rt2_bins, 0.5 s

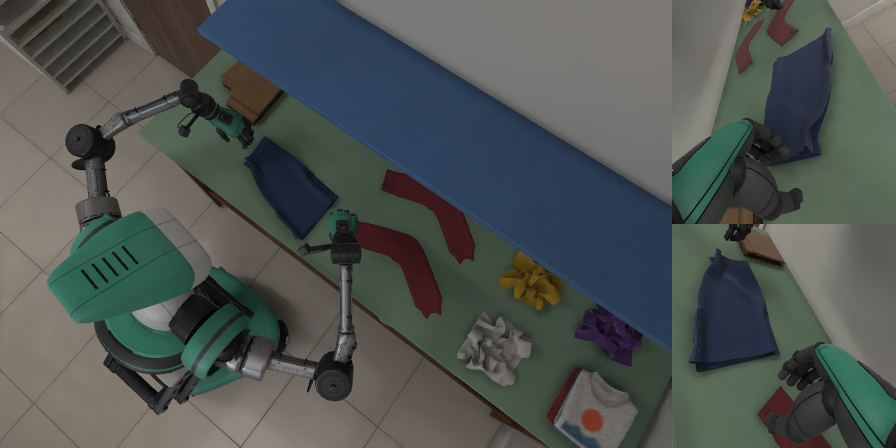R 548 -260 117, -1 0 -100, 76 65 0, 43, tips 15 18 124, 21 76 125, 4 76 126, -12 76 122, -28 78 109. L 593 189 83, -3 7 -100, -35 93 8, 43, tips 15 -18 124, 21 -76 126, 4 -76 125, -13 -76 121, -27 -78 109. Base. Camera 324 -435 1219, 21 17 -96, 61 -79 0

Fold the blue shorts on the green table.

0 128 128 128 128 128 128 140 128 128 128 128 128 128 128 128 128 128 128 128 128 128 128 128 128 128 128 128 128 140 128 128 128 128 128 128 128 128 128 128 128 128 128 128 128 142 209 128
